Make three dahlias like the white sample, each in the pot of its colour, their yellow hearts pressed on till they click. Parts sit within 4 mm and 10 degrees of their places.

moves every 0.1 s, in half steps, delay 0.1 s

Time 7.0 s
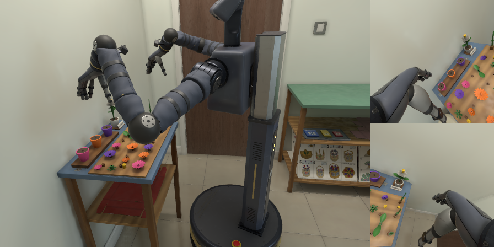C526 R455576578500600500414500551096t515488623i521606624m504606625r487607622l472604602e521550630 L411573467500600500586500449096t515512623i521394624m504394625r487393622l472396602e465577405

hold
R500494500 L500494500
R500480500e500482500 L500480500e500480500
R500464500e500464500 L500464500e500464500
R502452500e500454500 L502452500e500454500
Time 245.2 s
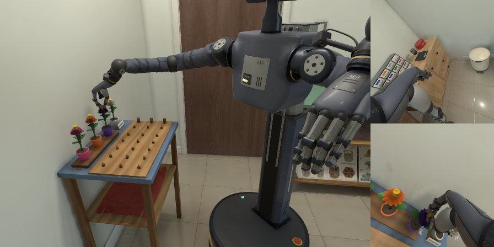C526 R389602526494600498402494517006t514535623i523554625m506558624r489543556l478542551e478565575 L555559338500600500585500553096t515512623i521394624m504394625r487393622l472396602e634564357

R499512502
R496504501
R498498500t502516494i499493497m499492497
R500496500t501505499i500497499m500497499
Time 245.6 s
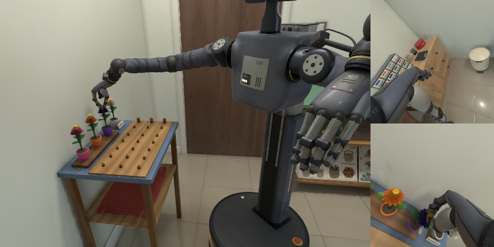C526 R389602527495600498401496517006t514535623i523554625m506558624r489543556l478542551e478565575 L555559338500600500585500553096t515512623i521394624m504394625r487393622l472396602e634564357

R500496500t500499500i500501500m500501500
R500494500t500498500i499502500m501502500
R500494500t500497500i500503500m500503500
R500494500t500496500i500504500m500504500
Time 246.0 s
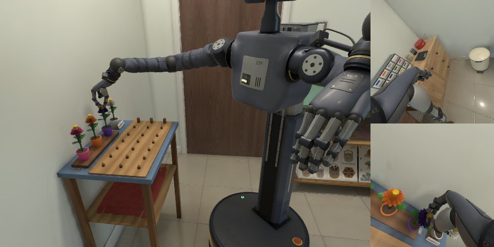C526 R389601527496600499401496517011t514533624i524557625m506561625r489543556l478542551e477565575 L555558338500600500585500553096t515512623i521394624m504394625r487393622l472396602e634564357

R500494500t501494500i500510500m500507500r500498503l500499504
Rm500505500r501497504l500499503
Rr500498506l501498505
Rl500500503
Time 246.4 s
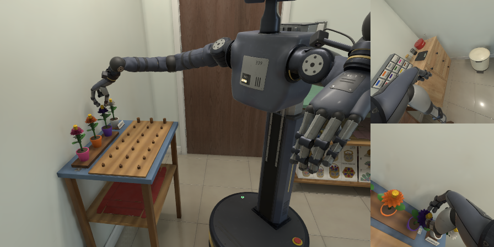C526 R389600527496600499401496517024t515527624i524566625m506567625r490540560l478541554e477564575 L555558338500600500585500553096t515512623i521394624m504394625r487393622l472396602e634564357

Rl500501503
Rr500500502l500500502
Rr500500502
R500496500r500500502
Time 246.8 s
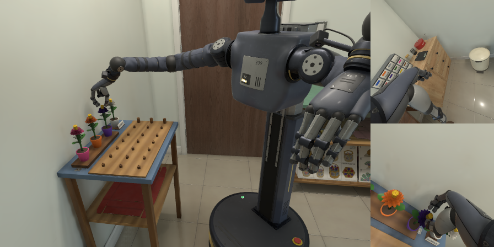C526 R389600527496600499401496517026t515526624i524567625m506567625r490540564l478540558e477564575 L555559338500600500585500553096t515512623i521394624m504394625r487393622l472396602e634564357

R504478501r500500502l501500501
R510456499t500495500i500506500m500505500
R530446496500504498500t500486500i500514500m500514500
R555450490501506496500t500484500i500516500m500516500l500499501
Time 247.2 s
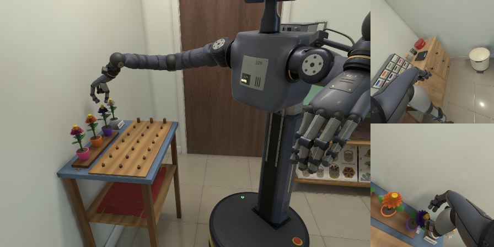C526 R392593526496600498402497518038t515521624i524574625m506573625r490540566l479540559e477562576 L554559338500600500585500553096t515512623i521394624m504394625r487393622l472396602e634564357

R575456487501510496500
R589464485501512496500
R594480488501512496500
R588494490501512496500
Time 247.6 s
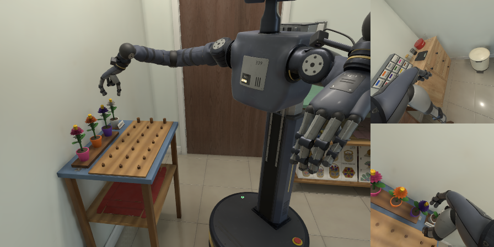C526 R410585524498600499403498525060t515510624i524584625m506584625r490540566l478539560e481558581 L555559338500600500585500553096t515512623i521394624m504394625r487393622l472396602e634564357

R570502492501510496500
R550504493501506496500
R526504497
hold
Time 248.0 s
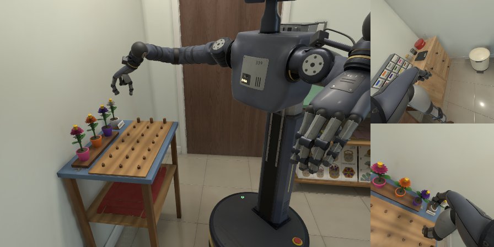C526 R421586522500600500405500530060t515509624i524584625m506584625r490540566l478539560e483556584 L555559338500600500585500553096t515512623i521394624m504394625r487393622l472396602e634564357

hold
hold
hold
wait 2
R475508508t500510500i500491500m500492500
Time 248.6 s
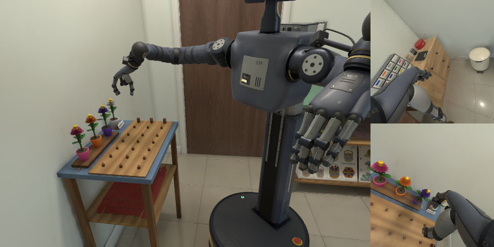C526 R421586522500600500405500530060t515509624i524584625m506584625r490540566l478539560e483556584 L555559338500600500585500553096t515512623i521394624m504394625r487393622l472396602e634564357

R447518520t500514500i500487500m500488500e494504493
R421526529i500488500m500488500e488508486
R406530534t500506500
R408530534t501503500i500499500m500499500r500500499
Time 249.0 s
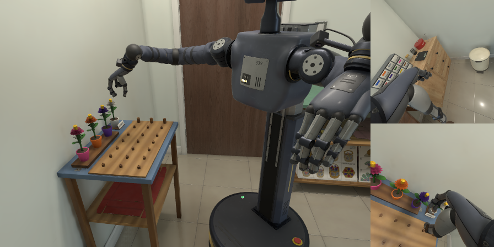C526 R409590527501600500405501530035t515522624i524571625m506572625r490540566l478539560e481558581 L555559338500600500585500553096t515512623i521394624m504394625r487393622l472396602e634564357

R419528531t500499500i500498500m500498500r501500500
R442526523t500502500i500497500m500496500
R464528513t500500501i500501500m500500501
R483530506t501510499i499497500m500497499r499500499l501500499
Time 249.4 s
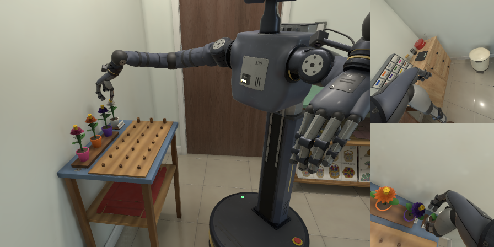C526 R393596532501600500405501530030t515523624i524569625m506569625r491540566l478539560e478562576 L554559338500600500585500553096t515512623i521394624m504394625r487393622l472396602e634564357

R496528501t500502500i500498500m500498500r499500500l501500500
R501518498t500505499i500497500m500496499
R503508495t500511497i500494499m500493498r500501498l500500498
R504502493t499498500i500501500m500501500r500500501l500500501
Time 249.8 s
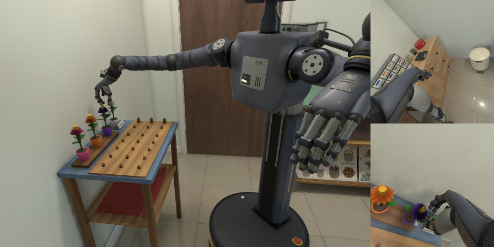C526 R392601533501600500405501530022t515529624i524566625m506566625r490540566l479539559e478563576 L555559338500600500585500553096t515512623i521394624m504394625r487393622l472396602e634564357

R504500493m500503501r500500501l500500501
R504500493i500503501
R502500493t500497501
hold
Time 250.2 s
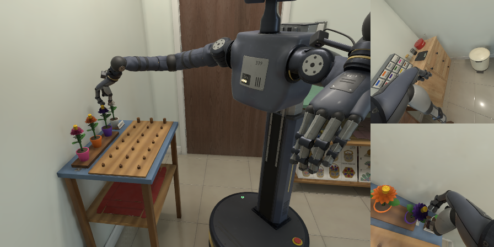C526 R393601531500600500405500530025t514527624i523567625m506567625r490540566l479539560e478564576 L555559338500600500585500553096t515512623i521394624m504394625r487393622l472396602e634564357

hold
hold
R500488502
R501476504
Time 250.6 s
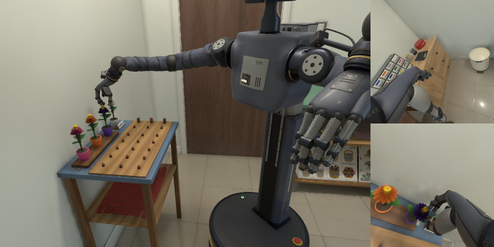C526 R393600531500600500405500530026t515526624i523567626m506567625r490540566l479539560e478564576 L555559338500600500585500553096t515512623i521394624m504394625r487393622l472396602e634564357

R507460502
R522450498t500496500i500504500m500504500
R551446489t500488500i500512500m500513500
R578450480t500484500i500516500m500516500
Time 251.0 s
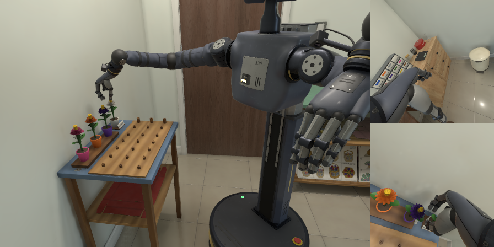C526 R398591530500600500405500530036t515522624i523572626m506573625r490540566l479539560e479560578 L554559338500600500585500553096t515512623i521394624m504394625r487393622l472396602e634564357

R594464472
R599480466500502500500
R581496469
R556504477500500498500
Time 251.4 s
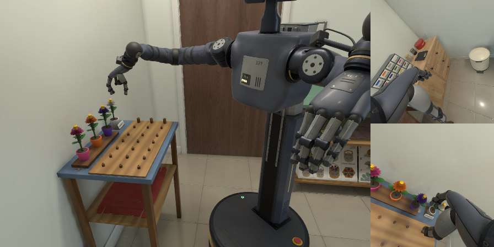C526 R418585524499600500405499531059t514510624i523584626m506584625r490540566l479539560e483556583 L555559338500600500585500553096t515512623i521394624m504394625r487393622l472396602e634564357

R528504489
R509502496
hold
hold
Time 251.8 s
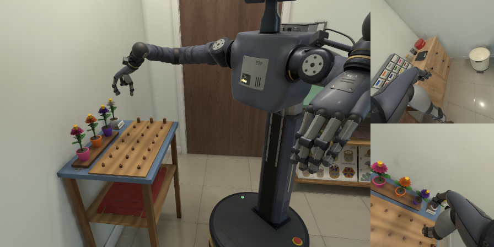C526 R421586522500600500405500531059t515510624i523584626m506584625r490540566l479539560e483556584 L555558338500600500585500553096t515512623i521394624m504394625r487393622l472396602e634564357

hold
hold
hold
hold
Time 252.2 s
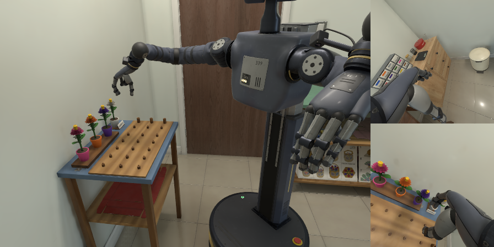C526 R421586522500600500405500531059t515510624i523584626m506584625r490540566l479539560e483556584 L555559338500600500585500553096t515512623i521394624m504394625r487393622l472396602e634564357

hold
hold
hold
hold
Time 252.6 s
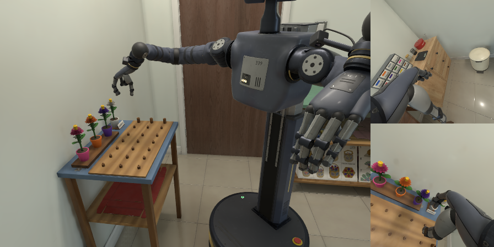C526 R421586522500600500405500531059t515510624i523584626m506584625r490540566l479539560e483556584 L555559338500600500585500553096t515512623i521394624m504394625r487393622l472396602e634564357

done
